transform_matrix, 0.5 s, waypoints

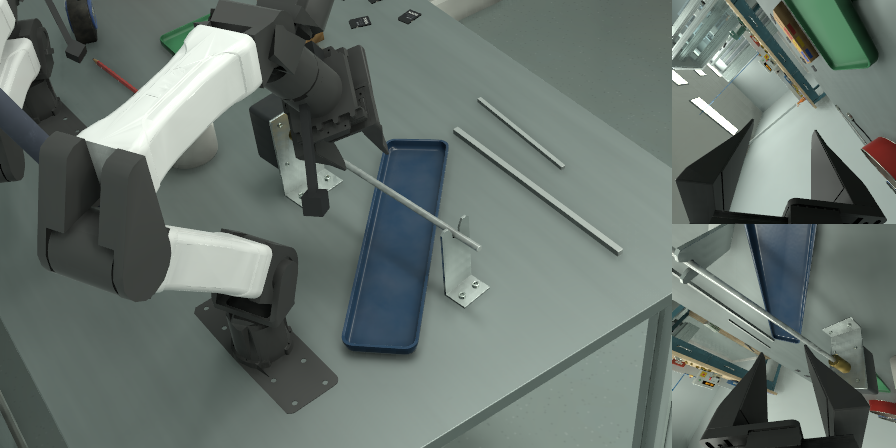R 253 -252 132, 55 16 -82, -72 59 -37, 51. L 256 303 137, 99 -13 -10, 5 80 -60, 75. Camera -238 -1011 886, 37 63 -69, 79 -60 -12
right matrix: -0.423 -0.722 0.548 0.253 -0.793 0.588 0.162 -0.252 -0.439 -0.366 -0.820 0.132; gripper: 0.051
left matrix: -0.156 0.048 0.987 0.256 -0.589 0.797 -0.132 0.303 -0.793 -0.602 -0.096 0.137; gripper: 0.075

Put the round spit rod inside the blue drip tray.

right matrix: -0.023 -0.912 0.410 0.231 -1.000 0.022 -0.009 -0.242 -0.001 -0.410 -0.912 0.126
